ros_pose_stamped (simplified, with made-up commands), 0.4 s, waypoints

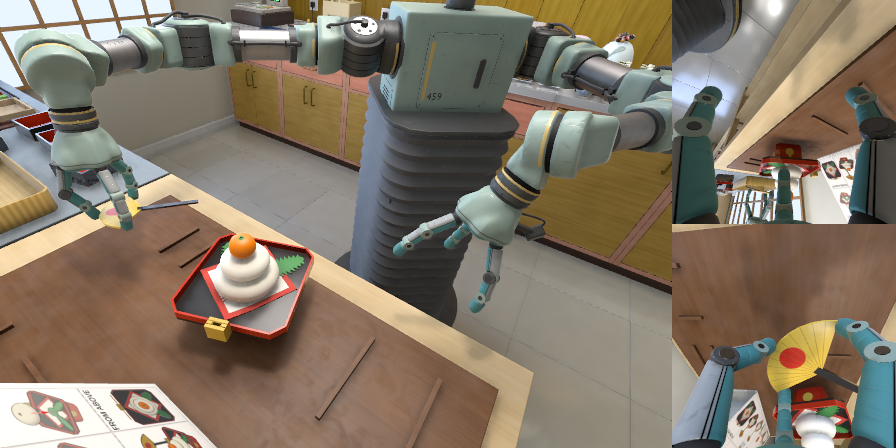R 360 -708 133, 14 -1 -99, -30 95 -5, 88, tips 0 -19 147, 59 35 146, -59 35 146. L 504 -124 124, -2 -38 -93, 90 40 -19, 142, tips 0 82 146, 71 -41 147, -71 -41 146. Base. Camera 874 -351 515, -77 9 -63, 8 100 5
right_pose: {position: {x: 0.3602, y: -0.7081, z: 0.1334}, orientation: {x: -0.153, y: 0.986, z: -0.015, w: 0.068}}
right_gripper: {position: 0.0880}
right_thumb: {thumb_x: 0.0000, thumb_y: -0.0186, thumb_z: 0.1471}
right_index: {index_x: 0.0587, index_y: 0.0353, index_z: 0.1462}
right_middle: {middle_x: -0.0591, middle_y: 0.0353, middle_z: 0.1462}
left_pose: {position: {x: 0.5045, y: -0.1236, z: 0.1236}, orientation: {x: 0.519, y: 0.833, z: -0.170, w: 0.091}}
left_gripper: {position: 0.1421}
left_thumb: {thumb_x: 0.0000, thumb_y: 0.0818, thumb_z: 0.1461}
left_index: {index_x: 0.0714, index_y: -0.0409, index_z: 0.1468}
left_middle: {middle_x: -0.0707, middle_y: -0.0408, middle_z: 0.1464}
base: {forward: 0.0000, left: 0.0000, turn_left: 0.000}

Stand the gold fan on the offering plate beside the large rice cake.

right_pose: {position: {x: 0.4193, y: -0.6588, z: 0.1972}, orientation: {x: -0.386, y: 0.854, z: -0.099, w: 0.336}}
right_gripper: {position: 0.0730}
right_thumb: {thumb_x: 0.0000, thumb_y: -0.0080, thumb_z: 0.1424}
right_index: {index_x: 0.0538, index_y: 0.0274, index_z: 0.1472}
right_middle: {middle_x: -0.0537, middle_y: 0.0268, middle_z: 0.1472}
left_pose: {position: {x: 0.5038, y: -0.1233, z: 0.1241}, orientation: {x: 0.519, y: 0.832, z: -0.170, w: 0.092}}
left_gripper: {position: 0.1417}
left_thumb: {thumb_x: 0.0000, thumb_y: 0.0817, thumb_z: 0.1461}
left_index: {index_x: 0.0713, index_y: -0.0408, index_z: 0.1469}
left_middle: {middle_x: -0.0716, middle_y: -0.0414, middle_z: 0.1465}
base: {forward: 0.0001, left: -0.0001, turn_left: 0.000}
